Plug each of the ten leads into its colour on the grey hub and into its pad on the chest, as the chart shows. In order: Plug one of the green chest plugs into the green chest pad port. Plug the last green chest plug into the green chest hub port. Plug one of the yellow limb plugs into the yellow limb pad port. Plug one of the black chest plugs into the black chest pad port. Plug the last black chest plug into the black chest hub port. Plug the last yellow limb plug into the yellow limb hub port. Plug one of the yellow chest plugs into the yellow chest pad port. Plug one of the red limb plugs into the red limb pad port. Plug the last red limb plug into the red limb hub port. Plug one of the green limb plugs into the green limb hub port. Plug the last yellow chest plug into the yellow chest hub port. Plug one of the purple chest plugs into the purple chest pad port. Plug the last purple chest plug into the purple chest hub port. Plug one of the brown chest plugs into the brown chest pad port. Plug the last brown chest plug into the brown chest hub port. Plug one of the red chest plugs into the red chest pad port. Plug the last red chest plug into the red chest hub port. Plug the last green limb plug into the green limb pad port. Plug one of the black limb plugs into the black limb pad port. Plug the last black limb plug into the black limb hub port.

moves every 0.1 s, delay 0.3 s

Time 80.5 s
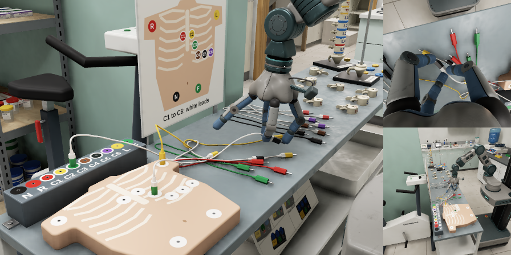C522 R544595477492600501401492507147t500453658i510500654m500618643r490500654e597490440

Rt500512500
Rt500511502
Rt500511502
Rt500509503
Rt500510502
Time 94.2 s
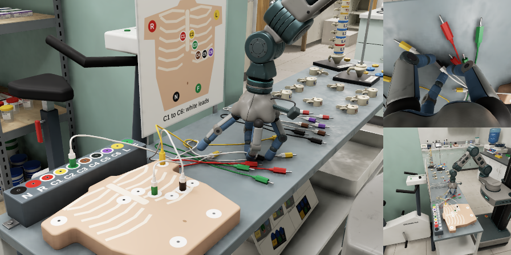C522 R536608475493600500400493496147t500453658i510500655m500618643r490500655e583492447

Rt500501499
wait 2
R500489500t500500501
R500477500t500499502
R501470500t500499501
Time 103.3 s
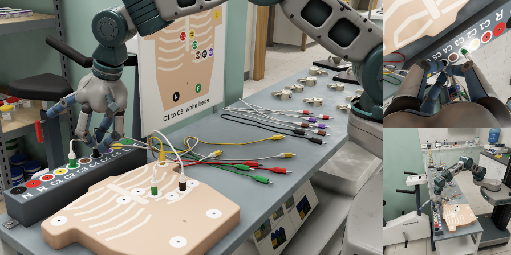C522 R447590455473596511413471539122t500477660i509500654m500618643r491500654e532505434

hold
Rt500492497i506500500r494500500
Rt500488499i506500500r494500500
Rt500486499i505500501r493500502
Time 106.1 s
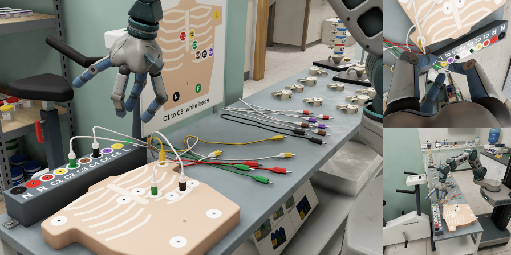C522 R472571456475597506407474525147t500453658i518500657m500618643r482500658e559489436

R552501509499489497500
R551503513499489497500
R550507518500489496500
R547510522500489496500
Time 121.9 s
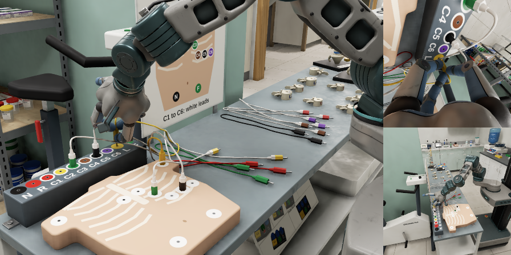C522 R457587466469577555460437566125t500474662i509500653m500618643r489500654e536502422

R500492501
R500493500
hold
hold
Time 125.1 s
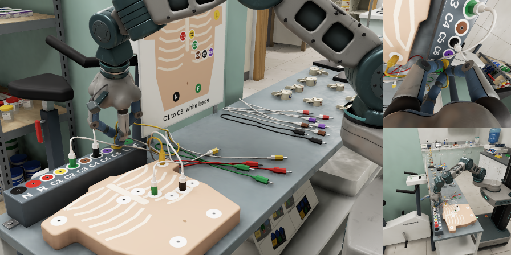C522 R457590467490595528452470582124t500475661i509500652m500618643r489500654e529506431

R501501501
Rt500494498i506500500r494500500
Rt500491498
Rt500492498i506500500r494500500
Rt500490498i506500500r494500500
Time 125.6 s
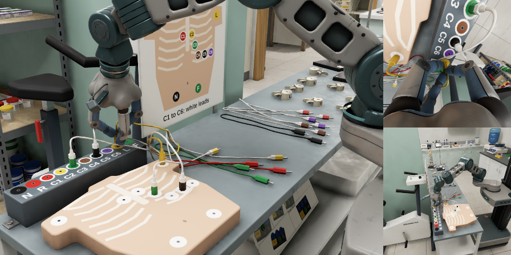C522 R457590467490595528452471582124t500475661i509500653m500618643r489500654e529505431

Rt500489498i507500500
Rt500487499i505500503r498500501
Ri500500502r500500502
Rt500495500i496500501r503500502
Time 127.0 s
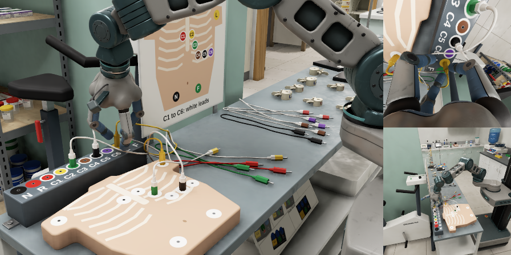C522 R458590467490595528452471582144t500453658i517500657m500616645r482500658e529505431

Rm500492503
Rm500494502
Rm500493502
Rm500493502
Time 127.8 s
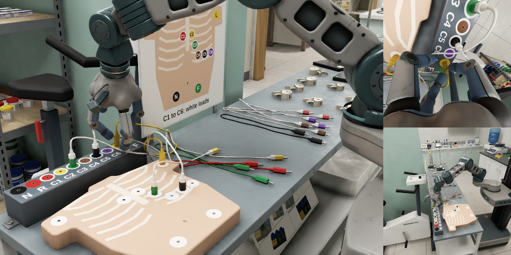C522 R458590467490595528452471582121t500453658i517500657m500593656r482500658e529505431

R500486500
R500472500
R503462499
R508462498500498500500
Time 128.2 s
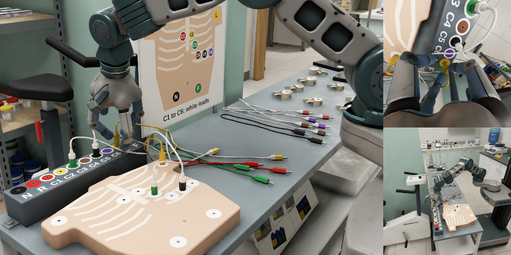C522 R458590467490595528452471582115t500453658i517500657m500588658r482500658e529505431

R517471497499489499500
R527483496498480498500
R534491495497475498500e546483510
R537495493496473498500
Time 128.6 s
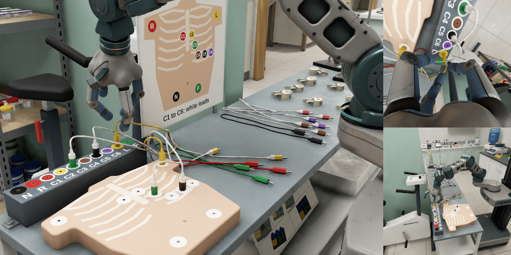C522 R460575466489595528449471581115t500453658i518500657m500587658r482500658e535497430

R539496491496472498500
R538497491497473498500
R538497492497473497500
R538497493497473497500
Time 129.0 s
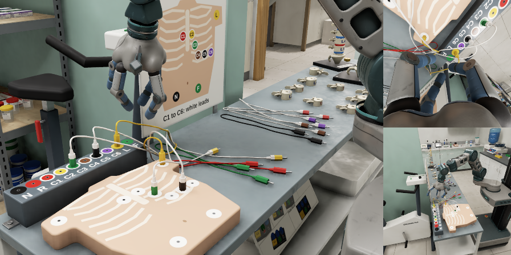C522 R474571464483597519423475558115t500453658i518500657m500587658r482500658e555490434

R537497494497473497500
R534497498498473496500
R525503510498473496500
R515510522499473496500
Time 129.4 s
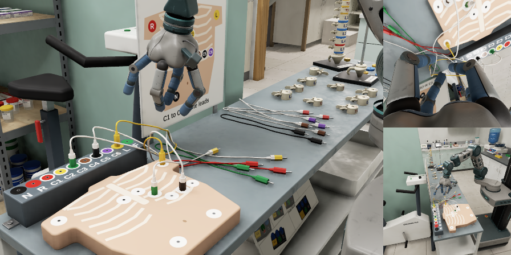C522 R490570461481598509405479524115t500453658i518500657m500587658r482500658e571485435

R512520525499473496500
R513526522499473496500
R515529520500474497500
R515530520501474497500
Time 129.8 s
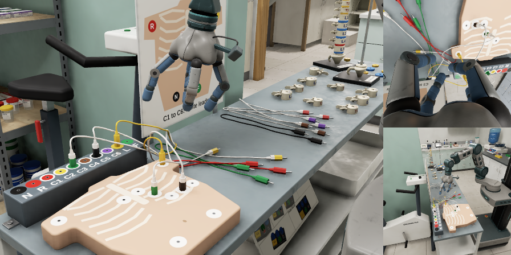C522 R500572466484599500402484485115t500453658i518500657m500587658r482500658e573486441

R515530520501473497500e495516516
R514529518501474497500
R511527514501481498500
R506523509501489499500
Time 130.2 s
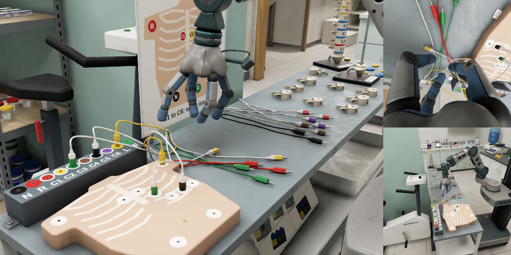C522 R506584474490599495415489449115t500453658i518500657m500587658r482500658e570492448

R503514504501495500500
R501505501501498500500
R500500499
hold
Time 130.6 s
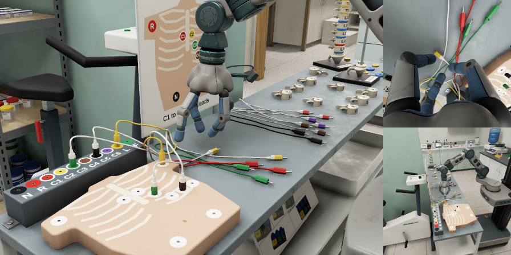C522 R510595480494600494430492429115t500453658i518500657m500587658r482500658e568496451

hold
hold
R500510502500502500500
R501519503500504500500
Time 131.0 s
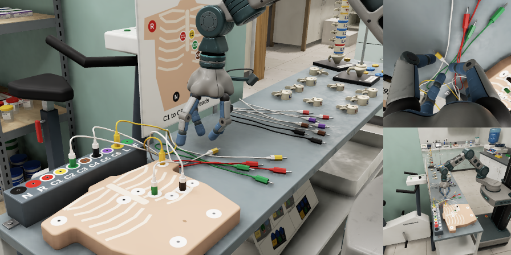C522 R510596480494600494430492429115t500453658i518500657m500587658r482500658e568496451

R501523503500504500500
R501519502500503500500
R500514501
R500510500
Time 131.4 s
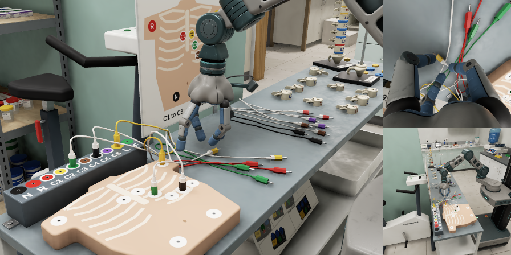C522 R510602481494600495427492432115t500453658i518500657m500587658r482500658e566498453

R500507500
R500506500
R500504500
R500502499t500500499
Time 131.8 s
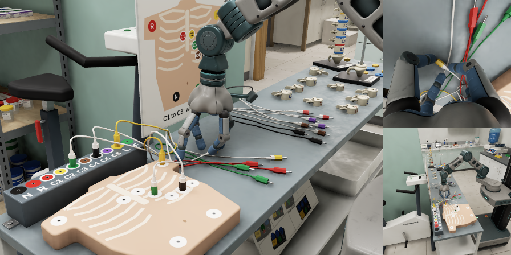C522 R510607481494600495427492433115t500453658i518500657m500587658r482500658e564500454

hold
Rt500499499
Rt500499500
Rt500499501
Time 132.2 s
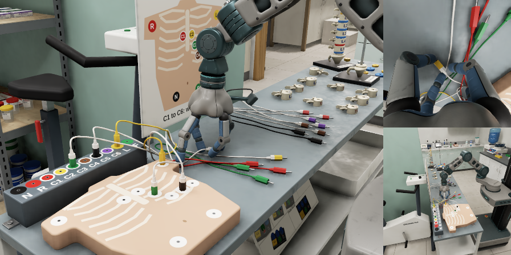C522 R510608481494600495427492432115t500453657i518500657m500587658r482500658e564501454

R500500501500501500500t500500502
R498500502500505500500
R497501503500509499500t500501501
R498501502500507499500t500502500
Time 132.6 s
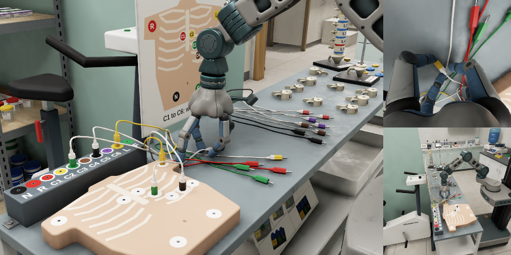C522 R510608481494600495426492433116t500452658i518500657m500587658r482500658e564501454

hold
Rt500502498
hold
Rt500500497
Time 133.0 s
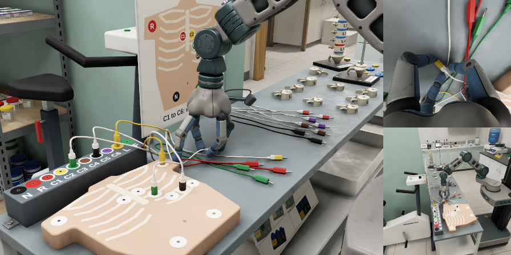C522 R509608482495600495421493439115t500453658i518500657m500587658r482500658e563501454

Rt500499499
Rt500498500
Rt500499502
hold
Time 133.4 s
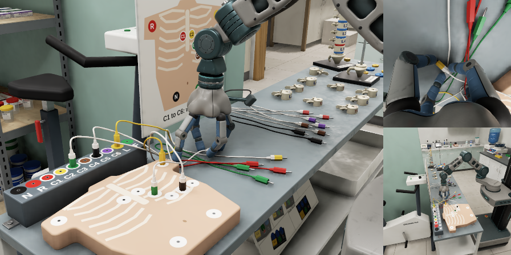C522 R509608482495600495421493439114t500454656i518500657m500587658r482500658e563501454

Rt500500501
Rt500500501
hold
Ri489500494r511500494
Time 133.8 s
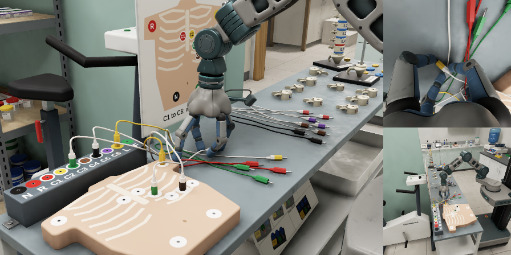C522 R509608482495600495421493439115t500453658i518500657m500587658r482500658e563501454

hold
Rt500500499i489500494r511500494
Ri489500494r511500494
Rt500500498i489500494r511500494
hold
Ri490500494
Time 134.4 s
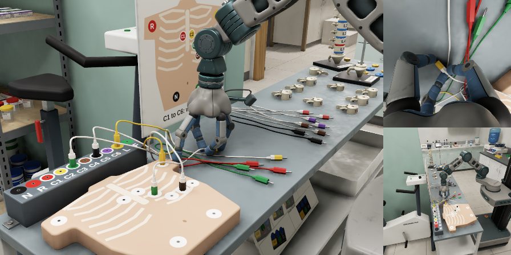C522 R509608482495600495421493439116t500453658i511500654m500587658r489500654e563501454

Rt500500501
hold
hold
R500488500
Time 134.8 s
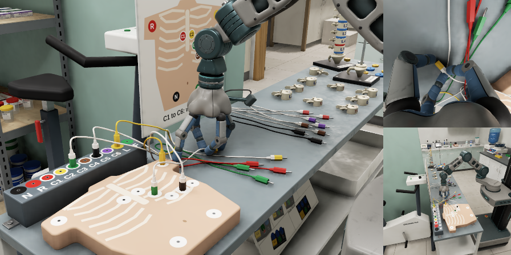C522 R509608482495600495421493439116t500453656i510500653m500587658r489500654e563501454

R500476500t500500501
R500470500
R500472500
R499483500
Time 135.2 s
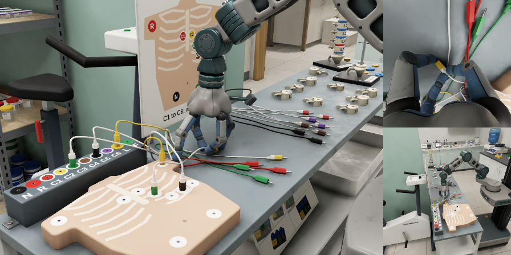C522 R509605482495600495421493439116t500453657i510500653m500587658r489500654e565499453

R500494499
hold
R500500500
hold
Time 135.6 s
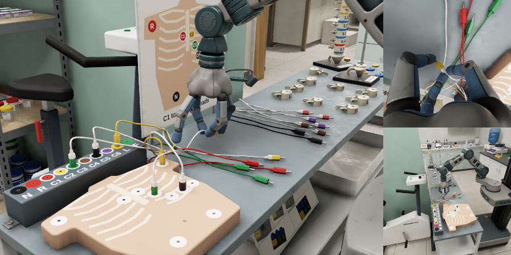C522 R509595482495600495421493439116t500453658i510500653m500587658r489500654e567496452

Rt500512502
hold
Rt500513501
Rt500515499
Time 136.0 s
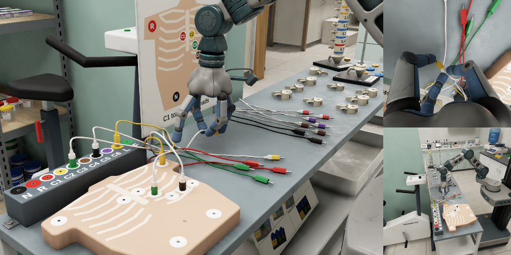C522 R510596482495600495421493439115t500453658i510500653m500587658r489500654e567496452

Rt500517498
hold
Rt500508499
hold
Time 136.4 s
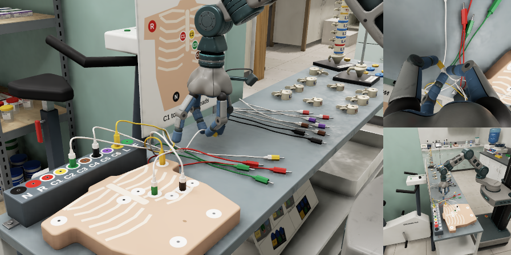C522 R509596482495600495421493439104t500464661i510500653m500587658r489500654e567496452

hold
hold
hold
hold
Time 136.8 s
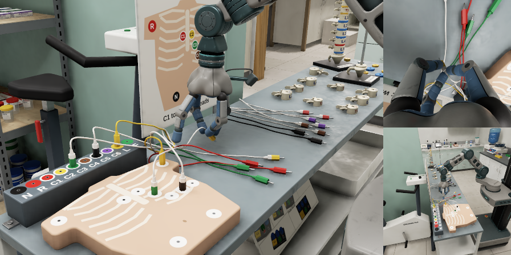C522 R509596482495600495421493439094t500474660i510500653m500587658r490500654e567496452

hold
hold
hold
hold
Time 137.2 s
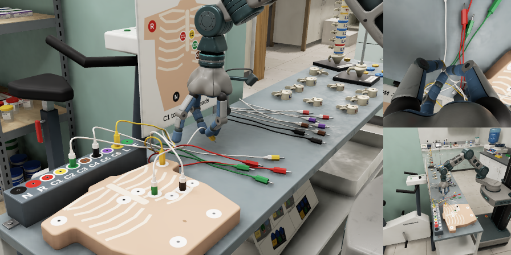C522 R509596482495600495421493439094t500474660i510500653m500587658r490500654e567496452

hold
hold
hold
hold
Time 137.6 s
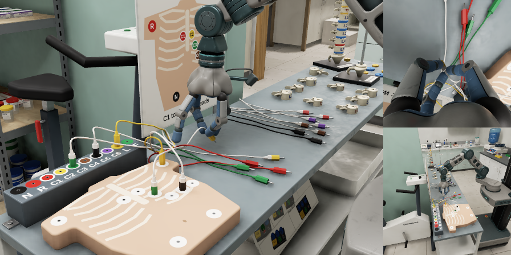C522 R509596482495600495421493439094t500474660i510500653m500587658r490500654e567496452

hold
hold
hold
hold
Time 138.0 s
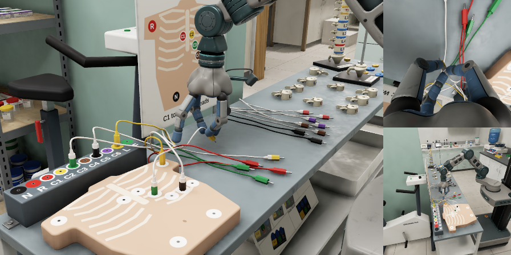C522 R509596482495600495421493439094t500474660i510500653m500587658r490500654e567496452

hold
R497492495499506502500
R493484489497513504500
R490478482497519507500
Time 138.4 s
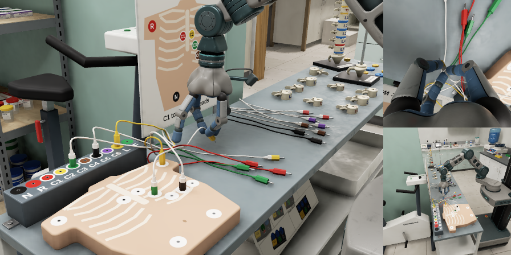C522 R509596482495600495421493439094t500474660i510500653m500587658r490500654e567496452

R487476478497523508500e516489487
R486475476497525509500
R486476475497525510500
R485480473498524510500
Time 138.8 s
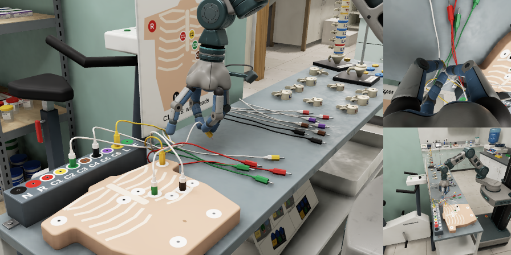C522 R506589476486599494411485457094t500474660i510500653m500587658r490500654e572491448

R484482472499524510500
R483484471500524510500
R483486470501524510500
R481489469502525510500
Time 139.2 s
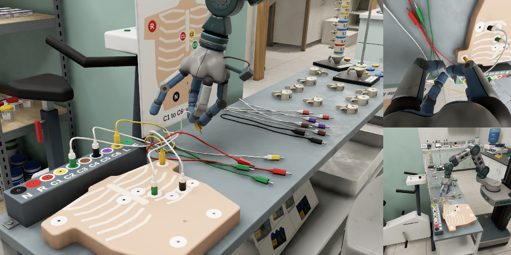C522 R499579465471596499405471492094t500474660i510500653m500587658r490500654e579485439

R480491468503525509500
R480494466504525509500
R480495465505525508500
R479496465506524508500
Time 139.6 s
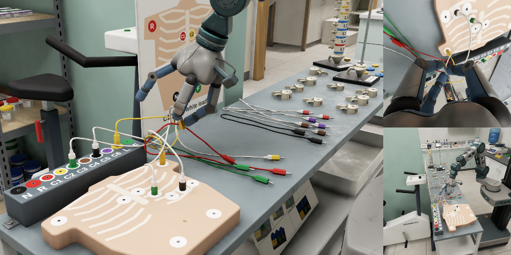C522 R492574453460590513413457525094t500475660i510500653m500587658r490500654e580482430

R478497466506524507500
R480501468507525507500
R482505471507525506500e454520463
R485511475507520504500
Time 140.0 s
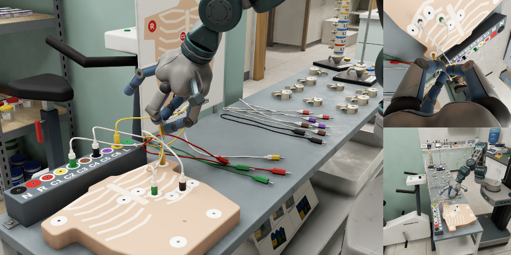C522 R483571439457584534433445550094t500475660i510500653m500587658r490500654e570483420

R489518481505513503500
R492525488503507501500
R495530493
R498530496500500500500
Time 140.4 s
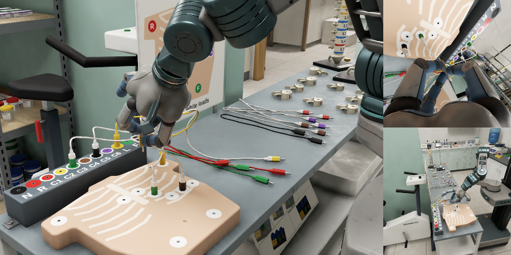C522 R477573429464577552454437562094t500475660i510500653m500587658r490500654e557489408

R500526499
R501515500
R500506500
hold
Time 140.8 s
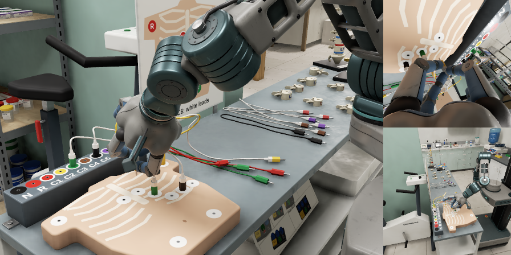C522 R475586425467575557458434563094t500475660i510500653m500587658r490500654e547496402

hold
hold
R500504500499500499500
R500508500
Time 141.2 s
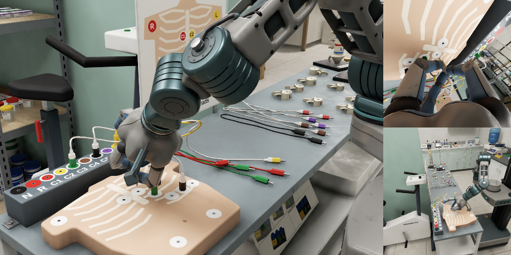C522 R475589425467576556458434563093t500475660i510500653m500587658r490500654e547497402

R500509500499500499500
R500507500
R500506500
R500506500
hold
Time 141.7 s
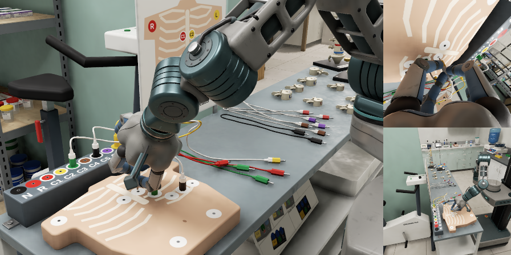C522 R475591425468577556458436564093t500475660i510500653m500587658r490500654e546498402

Rt500504499
Rt500507498
Rt500510498
R500502500499501499500t500511497
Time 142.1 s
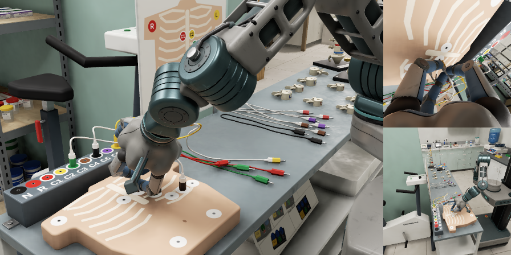C522 R475593425468577555458436564093t500475660i510500653m500587658r490500654e545498401

R500502501495501497500t500510497
R499502502490500494500t500509497
R499503503485500491500
R499503503482501489500
R498502503482501490500
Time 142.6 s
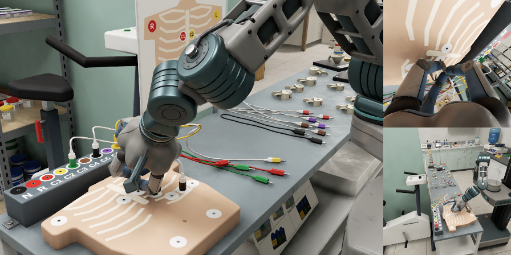C522 R475593425470580552456440567091t500478660i510500653m500587658r490500654e546497404

R499502502485500491500
R500505502491500494500
R500509501t500504498
R500513501
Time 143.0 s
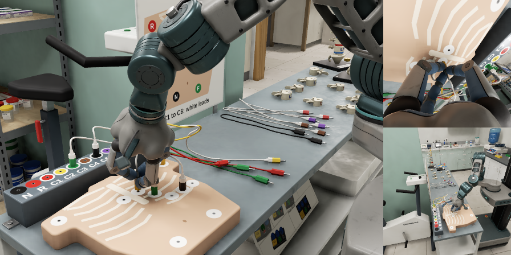C522 R475594425483593532450464579087t500481659i510500653m500587658r490500654e545496414

R500515501
R500513500
R501510500
R501505499
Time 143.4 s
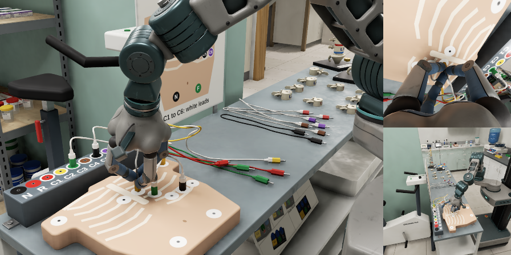C522 R474596426486595527449470581087t500481659i510500653m500587658r490500653e543497415

R501500499
R501499499
R501500499499500500500
hold
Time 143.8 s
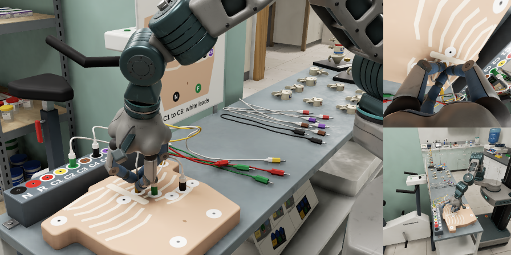C522 R475596426487595527449470581087t500481659i510500653m500587658r490500653e543496415

Rr509500495
Rt500490500i506500500m500504500r494500500
Rt500491498m500515494
Rt500491498i506500500m500515494r494500500
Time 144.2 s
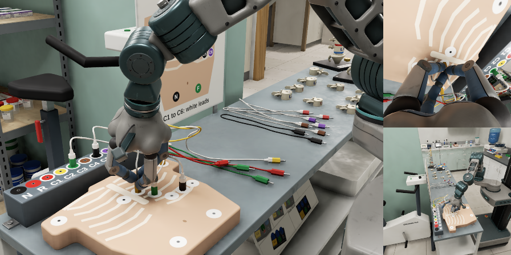C522 R475595426487596526449471581086t500482659i510500653m500587658r490500653e544496415

Rt500490498i506500500m500515493r494500500
Rt500486500i504500501m500514492r495500501
Rt500484501i502500503m500512493r497500503
Rt500486501i498500502m500510494r502500502
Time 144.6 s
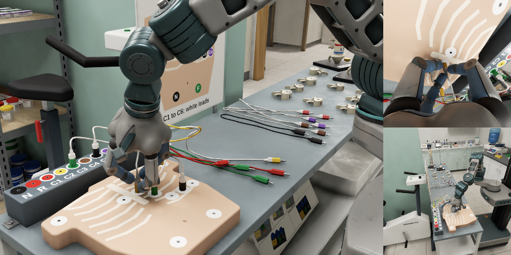C522 R475595425487596526449471581105t500473657i515500653m500598654r485500653e544496415

hold
Ri499500502m500505497r501500502
Ri501500502m500505497r499500502
Rr498500502
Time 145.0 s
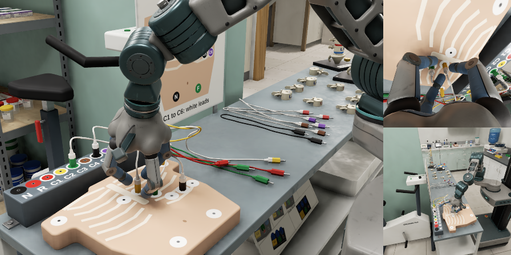C522 R475595425487596526449471581139t500455657i518500655m500613646r483500655e544496415

hold
hold
R500485500
R501470501
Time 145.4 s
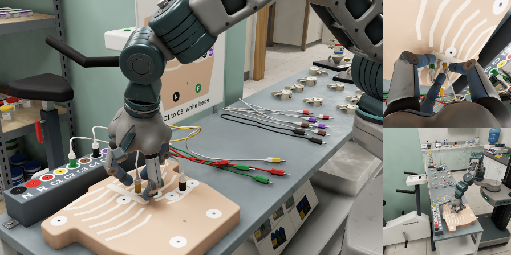C522 R475595425487596526449471581147t500453657i518500657m500619642r483500657e544496415

R503461504500499500500
R508461509500496499500
R520471521498488498500
R532484534496481498500e543487526
